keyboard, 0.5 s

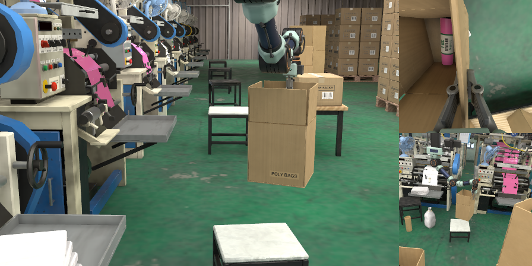R 354 250 1895, -1 100 -3, 38 3 92, 4. Base. Camera 1017, 0 20 98, 100 0 0

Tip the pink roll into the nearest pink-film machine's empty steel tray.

> x4 B 132 12 2.0
